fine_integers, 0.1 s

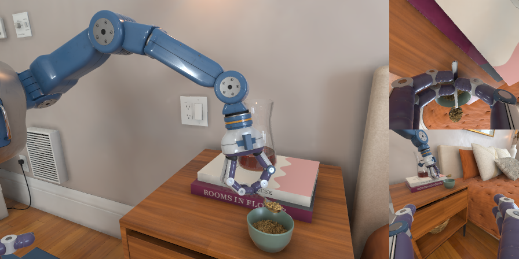R 539 -137 121, 65 74 -13, 75 -66 1, 126, tips 0 -75 146, 12 74 147, -12 74 147. L 726 250 66, 23 -15 -96, 78 62 10, 0, tips 0 10 129, 12 -9 129, -12 -5 130. Camera 844 -239 361, -44 85 -28, 89 44 -4
53926,-13743,12060,-18466,-8445,-16204,12610,0,-7488,14559,1152,7364,14674,-1151,7364,14674,72626,25040,6589,12631,25676,-437,0,0,986,12941,1152,-885,12918,-1152,-544,13006

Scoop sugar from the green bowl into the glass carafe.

53885,-13742,12077,-18447,-8453,-16204,12610,0,-7487,14560,1152,7360,14675,-1151,7360,14675,72468,25368,10293,11465,26061,531,0,0,765,12789,1152,-837,12905,-1152,-407,12942
